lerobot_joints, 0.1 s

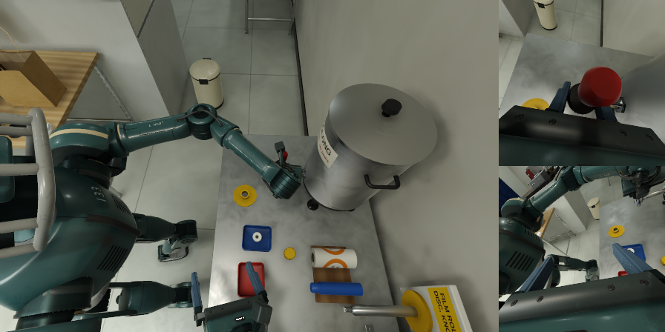R joints 54 47 -24 109 -54 90 -22, 377 -135 292, -21 86 -46, 95 7 -30, 110. L joints 90 13 -90 66 -125 115 121, 586 182 152, 17 65 -74, 97 -25 0, 43. Torso joints 331. Base. Camera 421 -180 839, 8 48 -87, 99 -14 1
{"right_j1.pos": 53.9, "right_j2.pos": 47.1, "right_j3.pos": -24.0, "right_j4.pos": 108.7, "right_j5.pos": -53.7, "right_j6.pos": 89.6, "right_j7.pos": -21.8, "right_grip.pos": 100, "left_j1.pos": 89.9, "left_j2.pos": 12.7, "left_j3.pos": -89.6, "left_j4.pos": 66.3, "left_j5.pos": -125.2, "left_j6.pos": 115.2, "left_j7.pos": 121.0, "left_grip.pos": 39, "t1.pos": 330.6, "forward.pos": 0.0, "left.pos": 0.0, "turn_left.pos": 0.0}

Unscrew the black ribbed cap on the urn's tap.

{"right_j1.pos": 53.5, "right_j2.pos": 47.5, "right_j3.pos": -24.3, "right_j4.pos": 108.8, "right_j5.pos": -53.7, "right_j6.pos": 89.2, "right_j7.pos": -22.4, "right_grip.pos": 100, "left_j1.pos": 90.9, "left_j2.pos": 10.9, "left_j3.pos": -92.0, "left_j4.pos": 62.3, "left_j5.pos": -121.7, "left_j6.pos": 115.0, "left_j7.pos": 124.7, "left_grip.pos": 30, "t1.pos": 334.4, "forward.pos": 0.0, "left.pos": 0.0, "turn_left.pos": 0.0}
